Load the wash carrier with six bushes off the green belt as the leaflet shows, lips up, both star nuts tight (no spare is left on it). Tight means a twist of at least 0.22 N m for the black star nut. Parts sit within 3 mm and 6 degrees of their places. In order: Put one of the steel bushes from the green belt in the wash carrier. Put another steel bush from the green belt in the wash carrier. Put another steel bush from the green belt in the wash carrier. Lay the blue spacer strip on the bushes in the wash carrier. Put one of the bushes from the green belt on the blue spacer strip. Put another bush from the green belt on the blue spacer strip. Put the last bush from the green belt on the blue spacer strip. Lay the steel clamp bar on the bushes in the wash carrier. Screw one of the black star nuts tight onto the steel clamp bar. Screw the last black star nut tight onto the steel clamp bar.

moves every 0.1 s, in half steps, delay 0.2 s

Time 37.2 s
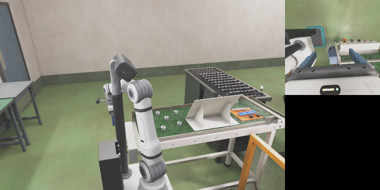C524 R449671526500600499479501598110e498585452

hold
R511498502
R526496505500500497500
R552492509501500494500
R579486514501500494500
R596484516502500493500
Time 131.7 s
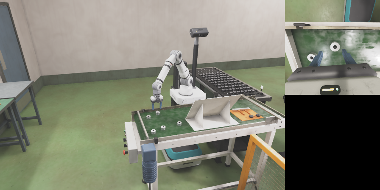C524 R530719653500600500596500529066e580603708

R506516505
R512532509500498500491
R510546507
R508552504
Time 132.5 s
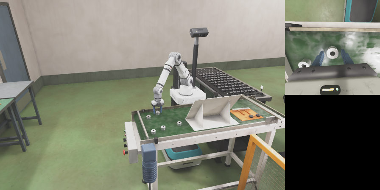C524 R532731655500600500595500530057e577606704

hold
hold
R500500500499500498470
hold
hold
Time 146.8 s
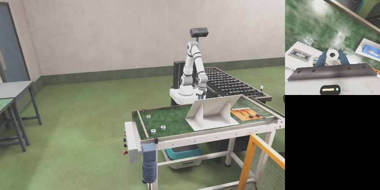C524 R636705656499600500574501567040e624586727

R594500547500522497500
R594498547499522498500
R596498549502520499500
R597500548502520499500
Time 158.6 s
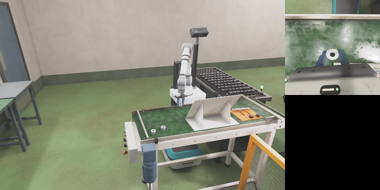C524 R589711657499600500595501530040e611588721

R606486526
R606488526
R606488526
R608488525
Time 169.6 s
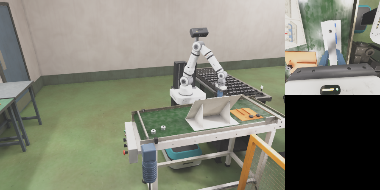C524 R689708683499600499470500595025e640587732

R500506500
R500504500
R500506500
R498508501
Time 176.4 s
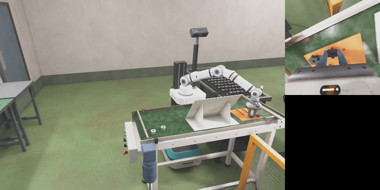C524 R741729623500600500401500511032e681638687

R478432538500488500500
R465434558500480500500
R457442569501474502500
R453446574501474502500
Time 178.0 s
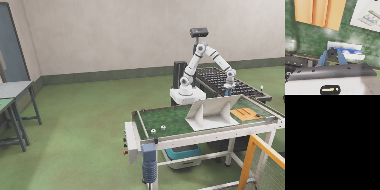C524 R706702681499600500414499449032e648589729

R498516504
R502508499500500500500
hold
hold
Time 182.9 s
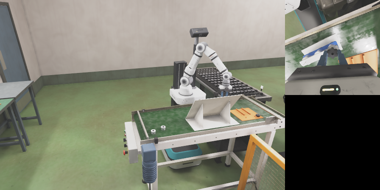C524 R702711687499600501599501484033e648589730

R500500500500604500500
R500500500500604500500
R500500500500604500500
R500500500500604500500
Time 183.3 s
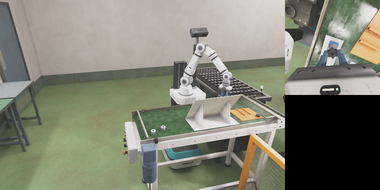C524 R702711687499600501559501419033e648589730

R500500500500606500500
R500500500500598500500
R500500500500560500500
R500500500500522500500
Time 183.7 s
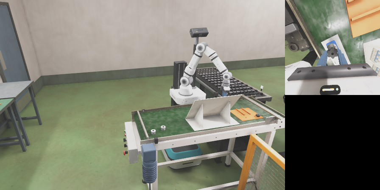C524 R702711687499600500483500401033e648589730

hold
hold
R498500501500476500514
R498500501500448500512
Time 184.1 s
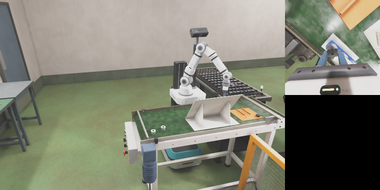C524 R702711687500600500457500410033e648589730

R498500501500420500500
R498500501500400500500
R500500500500392500500
R500500500500390500500
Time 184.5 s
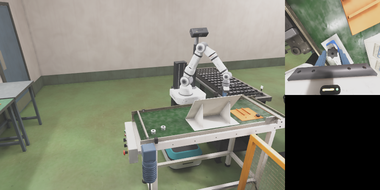C524 R702711687499600500492500400045e648589730

R500500500500388500500
R500500500500388500500
R500500500500390500500
R500500500501390502500
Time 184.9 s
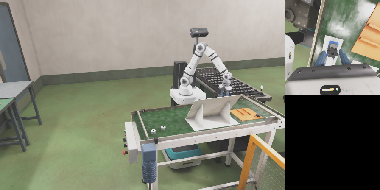C524 R702711687499600500560501420045e648589730

R500500500501390502500
R500500500500390500500
R500498500502390499500
R500498500500390500500
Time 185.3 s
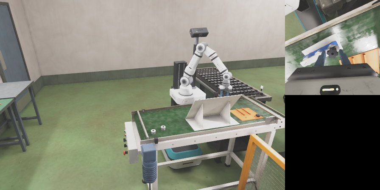C524 R702711687499600501600501502045e649589730

R500500500500390500500
R500500500500390500500
R499500498500390500500
R500500500500390500500
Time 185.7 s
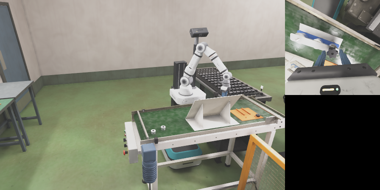C524 R702711687499600501566500575045e648589730

R500500500500390500500
R500500500500388500500
R498500501500388500500
R500498500500390500500
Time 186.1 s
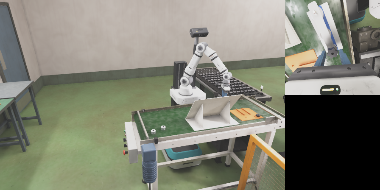C524 R702711687499600500489499599045e648589730

R500498500500390500500
R500500500500390500500
R500500500500390500500
R500500500500402500485
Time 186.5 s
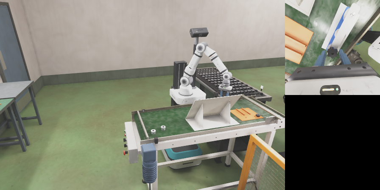C524 R702711687499600500418499558045e648589730

R500500500500460500500
R500500500500528500500
R500500500500576500500
R500500500500600500500
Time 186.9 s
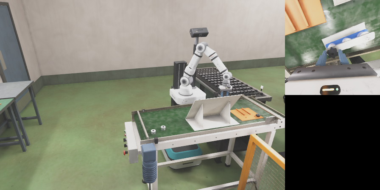C524 R702711687499600500400499500036e648589730

R500500500500608500492
R500500500500610500500
R500500500500610500500
R500500500500610500500
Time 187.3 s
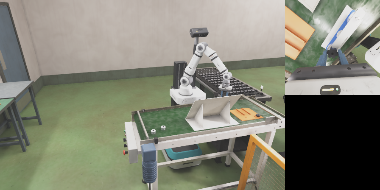C524 R702711687499600501422499563035e648589730

R500500500500610500500
R500500500500610500500
R500500500500610500500
R500500500498612501500
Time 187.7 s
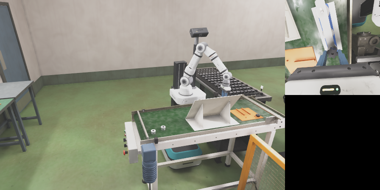C524 R702711687499600501494499600035e648589730

R500500500498612501500
R500500500500610500500
R500500500500610500500
R500500500500610500500
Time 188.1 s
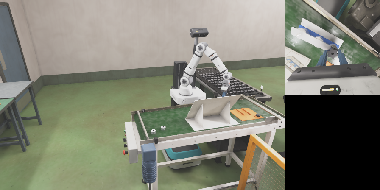C524 R702711687499600500571501571033e648589730

R500500500500610500500
R500500500500610500500
R500500500500610500500
R500500500500610500500
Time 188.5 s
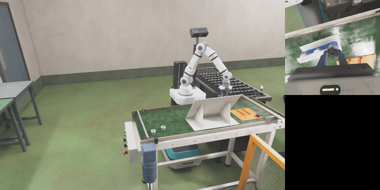C524 R702711687499600501600501496033e649589730

R500500500500610500500
R500500500500612500500
R500500500500612500500
R500500500500610500500
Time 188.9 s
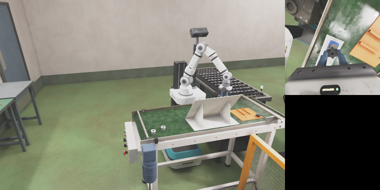C524 R702711687499600501564501423033e649589730

R500500500498610501500
R500500500498602501500
R500500500500564500500
hold
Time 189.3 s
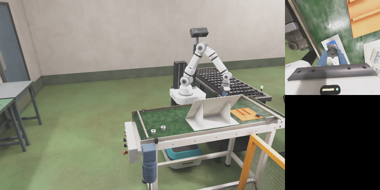C524 R702711687499600501486501401033e648589730

R500500500500504500500
hold
hold
R498500501500476500515
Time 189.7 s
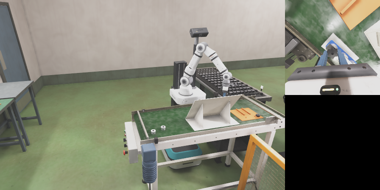C524 R702711687499600501458500409033e648589730

R498500501500446500512
R500500500500420500500
R500498500500400500500
R500500500500392500500
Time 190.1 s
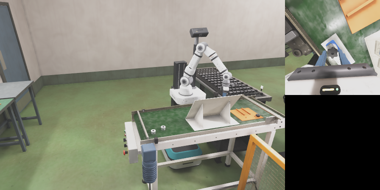C524 R702711687499600501484501401044e648589730

R500500500500390500500
R500500500500390500500
R500500500500390500500
R500500500502390499500
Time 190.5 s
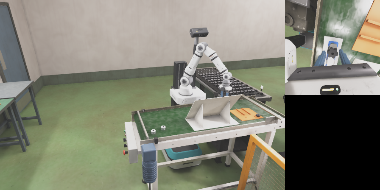C524 R702711687499600500552501415045e648589730

R500498500502390499500
R500498500500390500500
R500500500500390500500
R500500500500388500500
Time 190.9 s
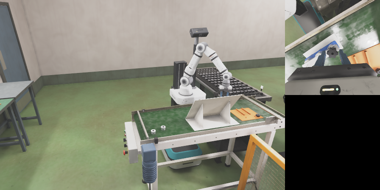C524 R702711687500600501600500492045e648589730

R500500500500388500500
R498500501500390500500
R498500501500390500500
R500500500500390500500
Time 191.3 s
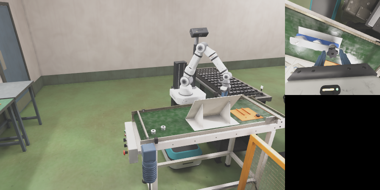C524 R702711687499600501573500569045e648589730

R500500500500390500500
R500500500500390500500
R500498500500390500500
R500498500500390500500
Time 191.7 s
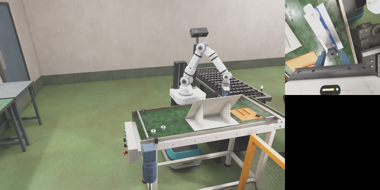C524 R702711687499600501498499600045e649589730

R500500500500390500500
R500500500500390500500
R500500500500390500500
R500500500500390500500
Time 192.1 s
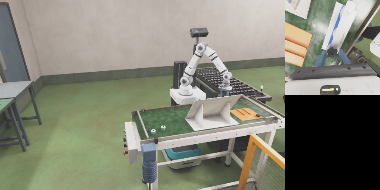C524 R702711687499600501425499566045e649589730

R500500500500400500485
R500500500500460500500
R500500500500528500500
R500500500500576500500
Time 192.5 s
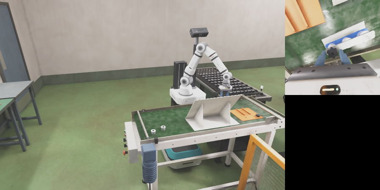C524 R702711687499600500400499498045e649589730

R500500500499600498500
R500500500500608500500
R500500500500610500491
R500500500500612500500
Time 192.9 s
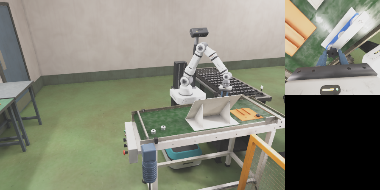C524 R702711687499600500416499554036e649589730

R500500500500610500500
R500500500500610500500
R498500501500610500500
R498500501500610500500
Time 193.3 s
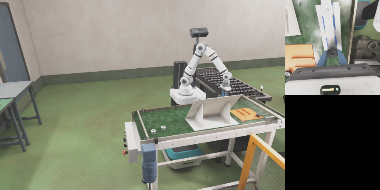C524 R702711687499600500483499599033e649589730

R498500501500612500505
R498500501500612500500
R498500501500610500500
R498500501500610500500
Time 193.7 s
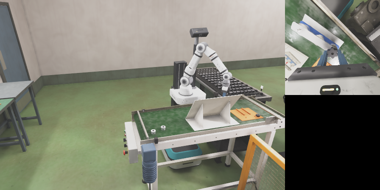C524 R702711687499600500562500578033e649589730

R498500501500610500500
R498500501500610500500
R498500501500612500500
R498500501500612500500
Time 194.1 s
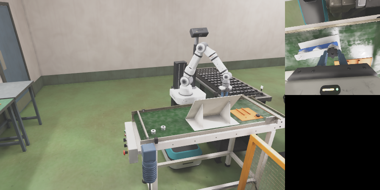C524 R702711687499600501600501507033e648589730

R500500500500610500500
R500500500500610500500
R500500500500610500500
R500500500500610500500
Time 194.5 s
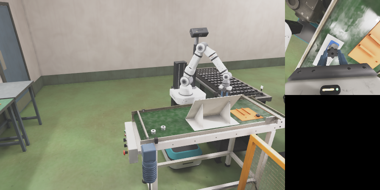C524 R702711687500600500572501430033e648589730

R500500500500610500500
R500500500500612500500
R500500500500604500500
R500500500500564500500
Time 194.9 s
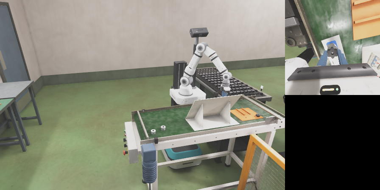C524 R702711687500600500496500400033e648589730

R500500500500522500500
hold
hold
R500500500500476500514
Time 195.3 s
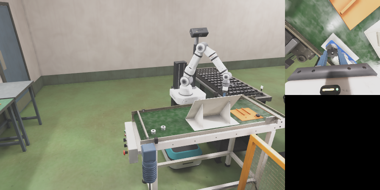C524 R702711687500600500458500409033e648589730

R500500500500448500512
R500500500500420500500
R500498500500400500500
R500498500501392502500
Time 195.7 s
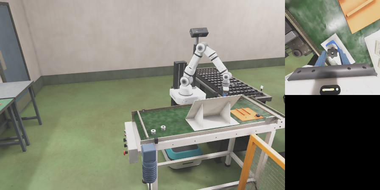C524 R702711687500600500484500401046e648589730

R500500500501390502500
R500500500502390499500
R500500500502390499500
R500500500500390500500
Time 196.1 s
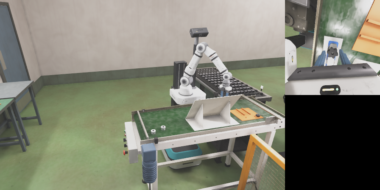C524 R702711687499600501561501420045e649590730

R500500500500388500500
R500500500500390500500
R500498500500390500500
R500498500500390500500
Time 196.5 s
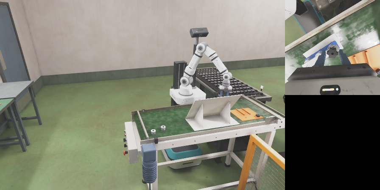C524 R702711687499600501600501492045e649590729

R500500500500390500500
R500500500500390500500
R500500500500390500500
R500500500500390500500
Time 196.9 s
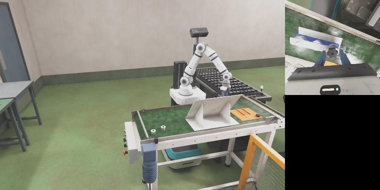C524 R702711687499600500573500568045e649589730

R500500500500388500500
R500500500500388500500
R500500500500390500500
R498500501500390500500
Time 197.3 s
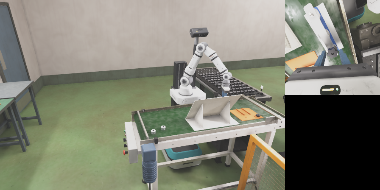C524 R702711687499600500498500600045e649589730

R498500501500390500500
R500498500500390500500
R500498500500390500500
R500500500500390500500
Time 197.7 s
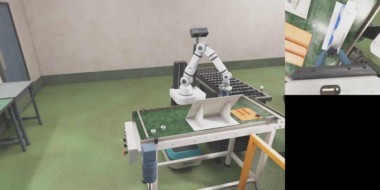C524 R702711687499600500425499566045e648589730

R500500500500402500485
R500500500500460500500
R500500500500526500500
R500500500500574500500
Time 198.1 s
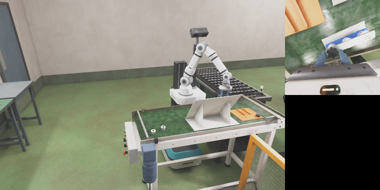C524 R702711687499600500400499498044e649589730

R500500500500600500500
R500500500500610500500
R500500500500612500492
R500500500500612500500
